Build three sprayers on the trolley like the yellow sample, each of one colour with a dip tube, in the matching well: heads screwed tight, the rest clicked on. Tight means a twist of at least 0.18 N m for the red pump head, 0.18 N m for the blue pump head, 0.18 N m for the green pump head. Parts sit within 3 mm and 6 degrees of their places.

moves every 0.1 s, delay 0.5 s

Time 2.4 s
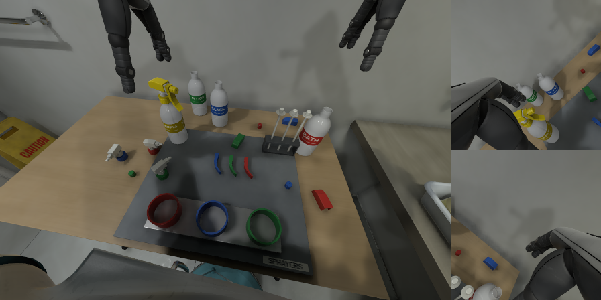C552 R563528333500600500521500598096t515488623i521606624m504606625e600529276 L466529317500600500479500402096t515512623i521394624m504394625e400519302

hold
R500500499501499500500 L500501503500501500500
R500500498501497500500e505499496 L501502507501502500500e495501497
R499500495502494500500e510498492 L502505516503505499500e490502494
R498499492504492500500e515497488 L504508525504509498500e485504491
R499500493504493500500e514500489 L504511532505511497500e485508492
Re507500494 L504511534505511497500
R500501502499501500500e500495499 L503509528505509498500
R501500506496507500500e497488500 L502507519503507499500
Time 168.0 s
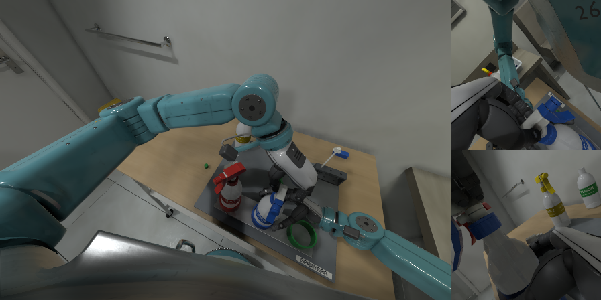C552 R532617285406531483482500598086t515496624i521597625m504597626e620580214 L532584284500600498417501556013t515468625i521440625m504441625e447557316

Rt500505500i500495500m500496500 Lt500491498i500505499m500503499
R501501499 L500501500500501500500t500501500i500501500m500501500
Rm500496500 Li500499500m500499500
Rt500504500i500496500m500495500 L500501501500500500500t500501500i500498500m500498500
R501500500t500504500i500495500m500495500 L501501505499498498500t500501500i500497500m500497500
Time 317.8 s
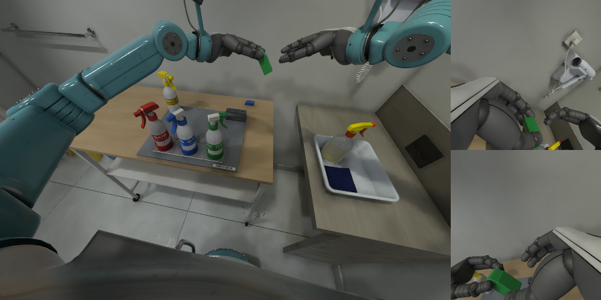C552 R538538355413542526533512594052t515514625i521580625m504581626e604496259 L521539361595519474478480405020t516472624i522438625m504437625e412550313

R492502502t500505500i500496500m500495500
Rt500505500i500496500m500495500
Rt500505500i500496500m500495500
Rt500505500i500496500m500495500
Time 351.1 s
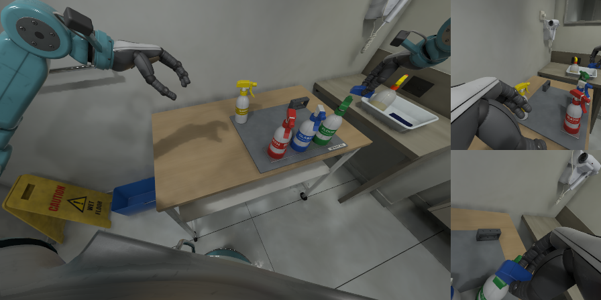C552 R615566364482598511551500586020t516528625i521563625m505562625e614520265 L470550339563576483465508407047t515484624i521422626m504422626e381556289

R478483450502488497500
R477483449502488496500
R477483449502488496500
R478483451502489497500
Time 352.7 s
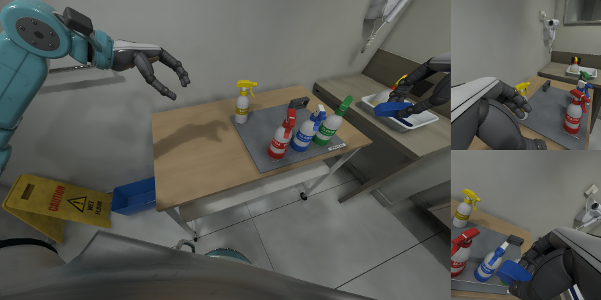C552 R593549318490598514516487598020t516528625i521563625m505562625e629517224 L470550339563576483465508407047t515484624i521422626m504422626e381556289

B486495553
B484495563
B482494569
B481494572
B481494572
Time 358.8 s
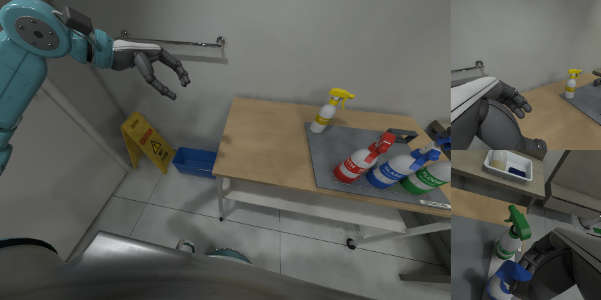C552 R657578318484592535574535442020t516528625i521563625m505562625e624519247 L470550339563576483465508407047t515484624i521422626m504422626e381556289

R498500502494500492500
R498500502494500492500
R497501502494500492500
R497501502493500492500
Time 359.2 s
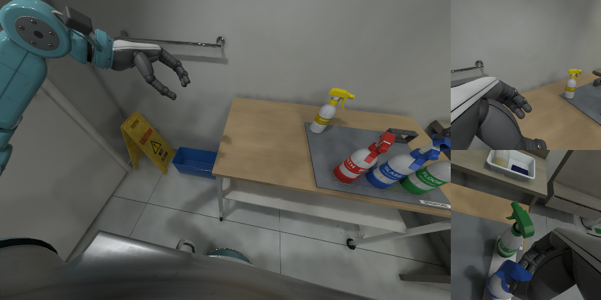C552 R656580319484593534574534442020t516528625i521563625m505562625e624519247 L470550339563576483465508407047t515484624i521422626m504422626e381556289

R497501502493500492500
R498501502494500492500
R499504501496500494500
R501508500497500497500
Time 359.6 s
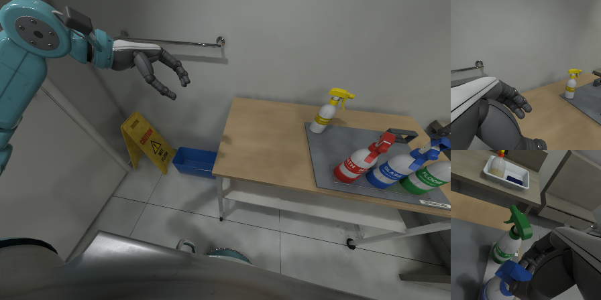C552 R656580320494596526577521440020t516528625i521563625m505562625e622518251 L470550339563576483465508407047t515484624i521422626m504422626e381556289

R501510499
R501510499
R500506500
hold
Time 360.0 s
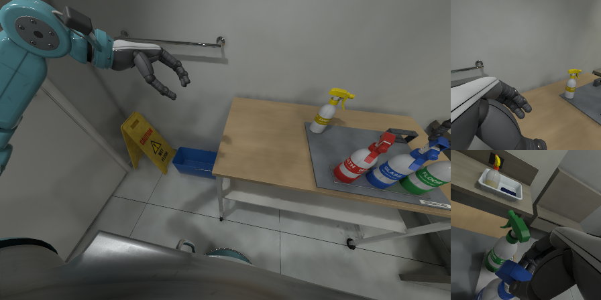C552 R655581320505598517579507439020t516528625i521563625m505562625e619517256 L470550339563576483465508407047t515484624i521422626m504422626e381556289

R500500500
R501498500
hold
R500498500
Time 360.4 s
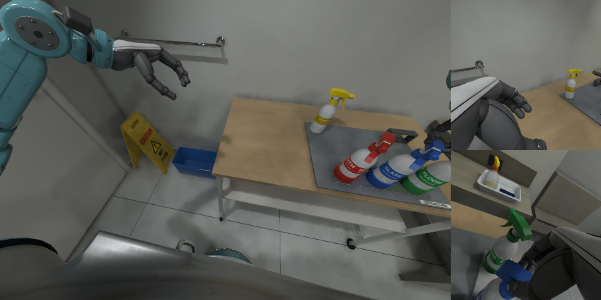C552 R655584320507599516579504439020t516528625i521563625m505562625e618519258 L470550339563576483465508407047t515484624i521422626m504422626e381556289

hold
hold
hold
Rt500509498i500495499m500495498
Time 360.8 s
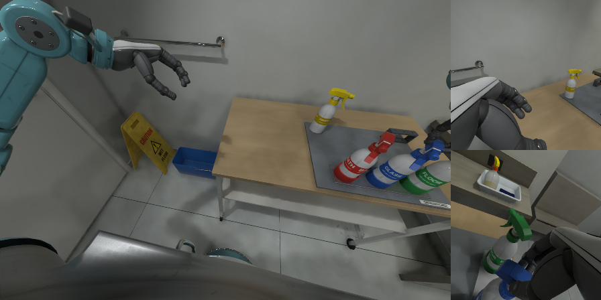C552 R655584320507599516579504439020t516528625i521563625m505562625e618519258 L470550339563576483465508407047t515484624i521422626m504422626e381556289

Rt501500500i500499500m500499500
R500498500t500499500i500501500m500501500
R500496500t500499500i500502500m500502500
R499490500t500499500i500503500m500503500
R498483500500499500500t500498500i500503500m500503500
R492478500500495499500t500493499i500508500m500509500
R485476499500492498500t499491499i500511500m500512500
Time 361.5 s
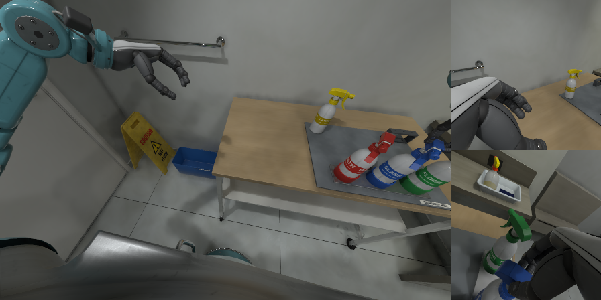C552 R655584320507599516579504439022t516526625i521563625m505563625e618518258 L470550339563576483465508407047t515484624i521422626m504422626e381556289

R477479498500487498500
R470483498500483498500
R467486498500481497500t500499500
R466486499500481497500
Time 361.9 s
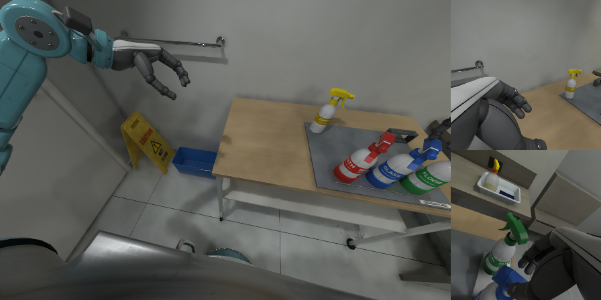C552 R655578320507598516580504440027t516524625i521567625m505566625e618517258 L470550339563576483465508407047t515484624i521422626m504422626e381556289

R466486499500481497500
R466486498499481498500e503494488
R466486498499481498500
R466486498500481497500
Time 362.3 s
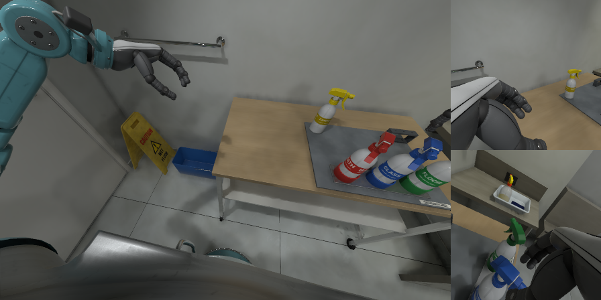C552 R644570319507598517590501457046t515516624i521577625m504577625e619511251 L470550339563576483465508407047t515484624i521422626m504422626e381556289

R466486499500481497500
R466486499500481497500
R466486499500481498500
R466486498500481498500
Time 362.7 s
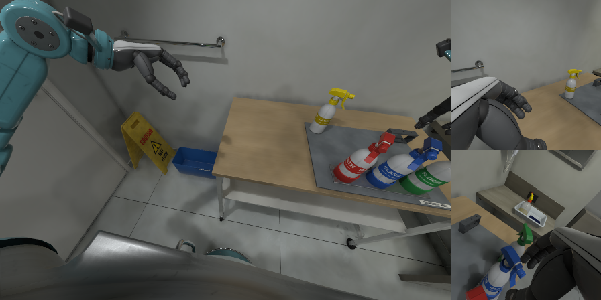C552 R630565319506598519599497483046t515516624i521577625m504577625e621507245 L470550339563576483465508407047t515484624i521422626m504422626e381556289

R466486498499481497500
R466486499499481497500
R467486499500482498500e498495497
R470488499500483498500
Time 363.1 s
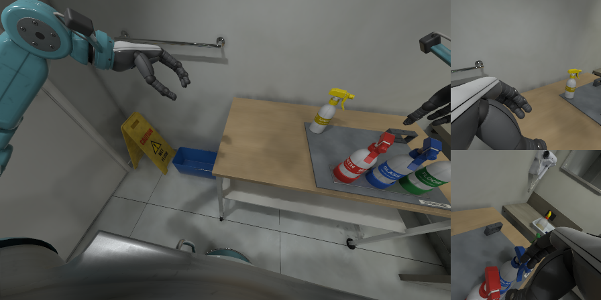C552 R616559319506598521599492511046t515516624i521577625m504577625e620504241 L470550339563576483465508407047t515484624i521422626m504422626e381556288

R478491499500487498500
R486494499500492499500
R493497500500496500500
hold
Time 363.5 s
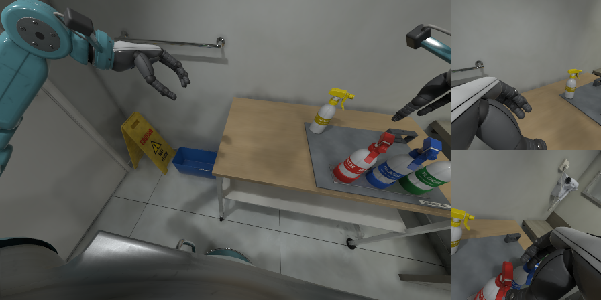C552 R602553318504598521592488537046t515516624i521577625m504577625e619500239 L470550339563576483465508407047t515484624i521422626m504422626e381556288

hold
hold
hold
hold
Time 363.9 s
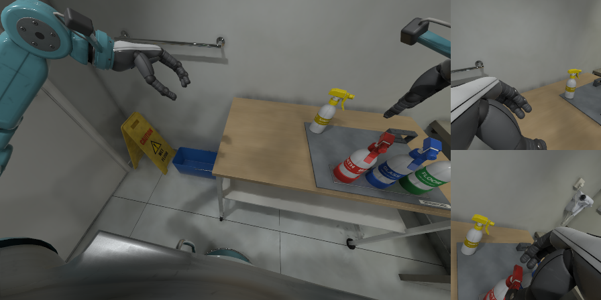C552 R593549318503597522584486552046t515516624i521577625m504577625e618498239 L470550339563576483465508407047t515484624i521422626m504422626e381556288

hold
hold
hold
hold
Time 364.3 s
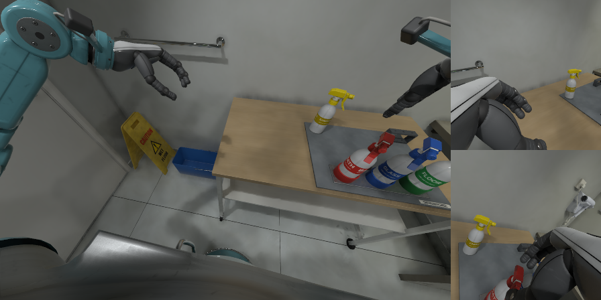C552 R593549318503597522584486552046t515516624i521577625m504577625e618498239 L470550339563576483465508407047t515484624i521422626m504422626e381556288

hold
hold
hold
hold
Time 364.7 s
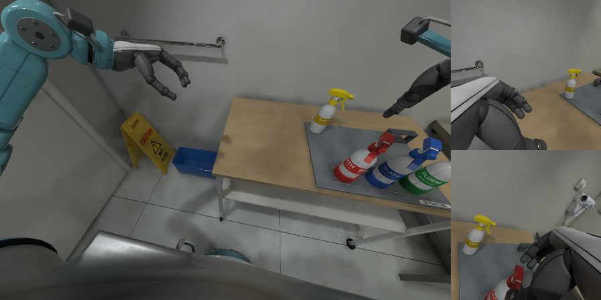C552 R593549318503598522584486552046t515516624i521577625m504577625e618498239 L470550339563576483465508407047t515484624i521422626m504422626e381556288

done
